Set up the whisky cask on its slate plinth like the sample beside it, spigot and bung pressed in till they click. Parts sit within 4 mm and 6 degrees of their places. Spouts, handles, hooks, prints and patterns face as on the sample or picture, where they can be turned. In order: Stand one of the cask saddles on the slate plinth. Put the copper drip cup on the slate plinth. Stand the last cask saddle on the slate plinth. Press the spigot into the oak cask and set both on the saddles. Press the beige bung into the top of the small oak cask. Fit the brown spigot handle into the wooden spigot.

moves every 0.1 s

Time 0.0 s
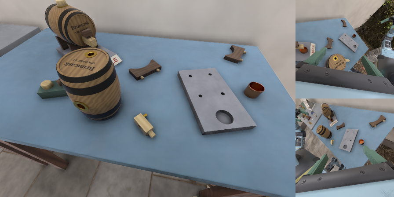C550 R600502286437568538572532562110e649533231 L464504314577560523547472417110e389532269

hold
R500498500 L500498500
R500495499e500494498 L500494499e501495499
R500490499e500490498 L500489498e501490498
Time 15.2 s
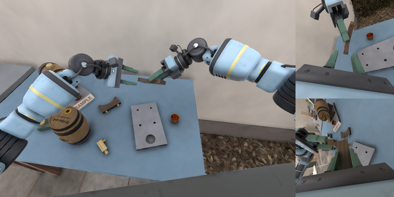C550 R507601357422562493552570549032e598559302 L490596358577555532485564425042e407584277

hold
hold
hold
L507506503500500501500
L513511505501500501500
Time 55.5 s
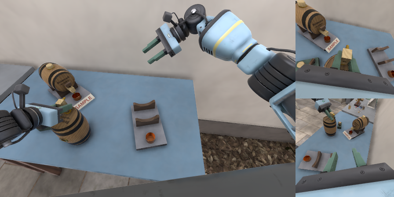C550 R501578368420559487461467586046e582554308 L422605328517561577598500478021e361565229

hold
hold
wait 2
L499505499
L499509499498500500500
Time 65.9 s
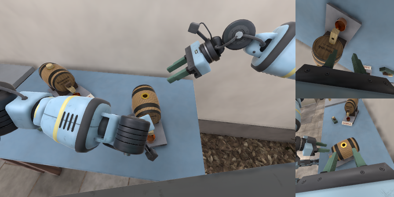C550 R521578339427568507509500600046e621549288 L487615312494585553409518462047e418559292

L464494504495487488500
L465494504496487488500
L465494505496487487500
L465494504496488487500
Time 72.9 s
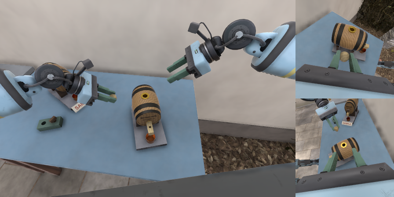C550 R521578339427568507509500600046e621549288 L470601336571568519526500403028e379559267

L546486503500507500500
L541487503500506500500
L533490502500505500500
L524493501500504500500e516495514
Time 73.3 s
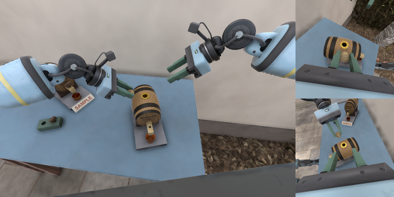C550 R521578339427568507509500600046e621549288 L487596337572569512517500401028e390557278

L513496501
hold
hold
L499500500
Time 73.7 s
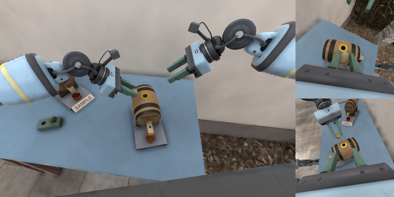C550 R521578339427568507509500600046e622549288 L489595337572568512516500401028e392556280

hold
hold
L512501504500500498500
L523503507501500497500
L525504507501499498500
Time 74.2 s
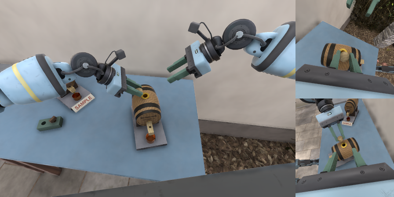C550 R521578339427568507509500600046e622549288 L495596339574567512516500401028e396558282

L519504506501499498500
L511504504
L505505502
L501505501
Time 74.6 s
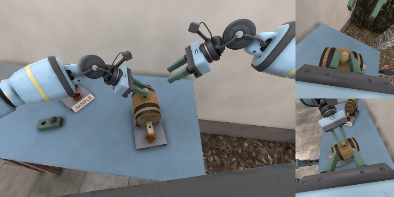C550 R521578339427568507509500600046e622549288 L500598341575565513517501401028e400559284

L500506500
L500506500
L500506499
hold
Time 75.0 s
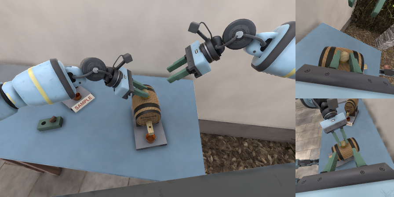C550 R521578339427568507509500600046e621549288 L500600341575565513517501401028e400561284

L500503500
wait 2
L500507500499500501500
L499511499499500502500
L499516499498500502500
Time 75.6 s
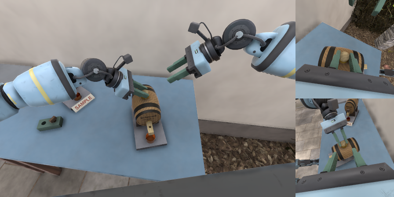C550 R521578339427568507509500600046e621549289 L500601341575565513517501401028e400561284

L498518500498500503500
L497520499498500504500
L497523499
L497524499
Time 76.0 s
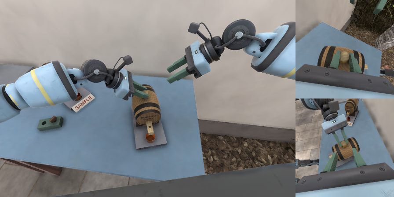C550 R521578340427568507509500600046e621549289 L500602341575565513517501401028e401562285

hold
L497523499497500505500
hold
L497519499
L498514499498500503500
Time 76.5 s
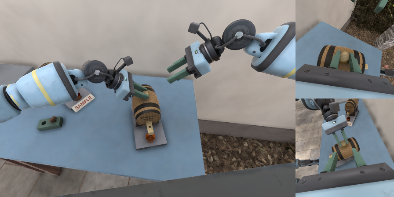C550 R521578339427568507509500600046e621549289 L500603341574565513517500401028e401562285

L498510499499500502500
L499505499499500501500
L500501499500500500516
L500500500
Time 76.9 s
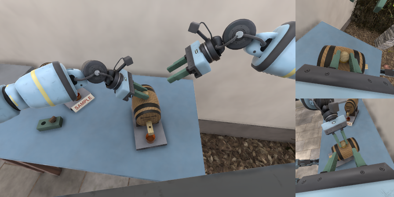C550 R521578339427568507509500600046e621549288 L500603340575565513517500401030e401562284

hold
hold
L499498499
L494489499
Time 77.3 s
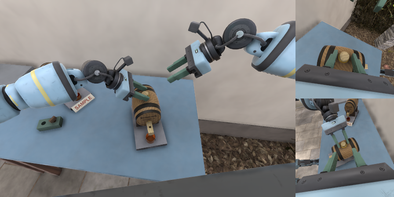C550 R521578339427568507509500600046e621549288 L500602340575565513517500401044e400562284

R498502500 L489480499500500500486
R488510499500495500500 L482483497500498500500e485487493
R478520498500490500500 L475493497500495500500
R470527498500488500500 L465505498499492500500
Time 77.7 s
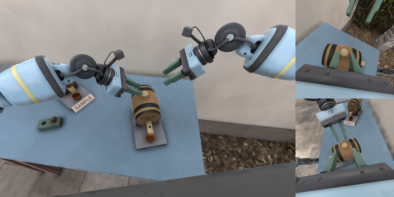C550 R516583339427568501501499600046e617551292 L492596340574565516521501402030e394558281

R467529498500487499500 L456514497499489501500
R472523499500488499500 L452516496499488501500
R480517499500491500500 L450516495499488500500
R490509499 L450517495500487500500e471499468
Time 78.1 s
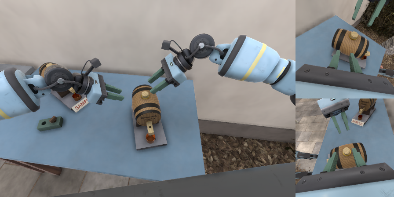C550 R504593339428568488484500599046e606557299 L472602338570566528538499407030e380559269

R497503499500499500500 L449517496500487501500e473497468
L450516496499487501500e477498468
L449518495499487501500e480499468
L448517496500487501500e482498468
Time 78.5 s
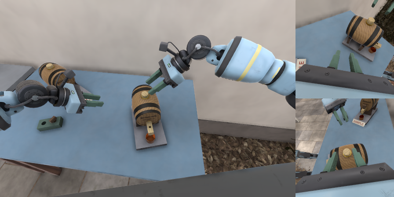C550 R503593338428568488483500599046e605558299 L449610336562567541556500417030e369557254

L449518495499487500500
L449516496499487500500
L449517496499487501500
L449517496499487501500
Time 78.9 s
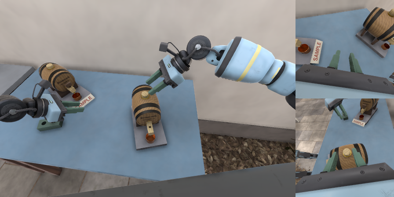C550 R503593338428568488483500599046e605558299 L426617334552568552571499430030e363557241

L448517495499487501500
L448517495500487501500
L449516496500488500500
L452516496499488500500
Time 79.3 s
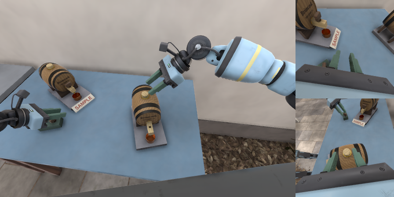C550 R503593338428568488483500599046e605558299 L403624332541568561583499445030e360557231

L457514496499489501500
L466511496500491501500
L474508497500494500500
L486505499500497500500
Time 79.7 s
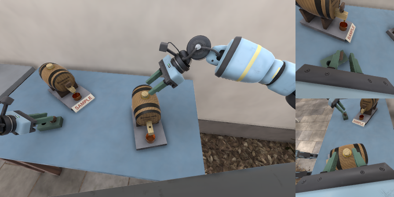C550 R503593338428568488483500599046e605558299 L387629330532569565590500457030e359556227

hold
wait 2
L500500500
hold
hold
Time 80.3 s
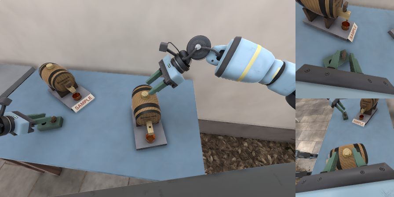C550 R503593338428568488483500599046e605558299 L386630330531569565590500457030e359556227

L501508502499498501500e501499506
L502516504499497501500e502502511
L504518507
L504517507
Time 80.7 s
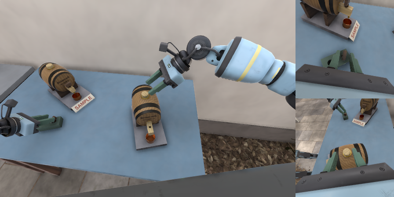C550 R503593338428568488483500599046e605558299 L387634331529570566592500460030e360558231

L502510505
hold
L500501500
L500501500500500500471
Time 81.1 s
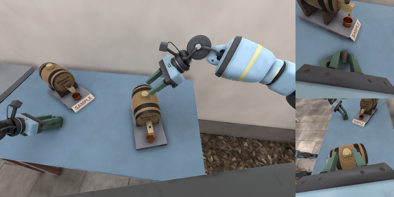C550 R503593338428568488483500599046e605558299 L388637333529570566592500460030e361559233

L500500500
hold
hold
hold
hold
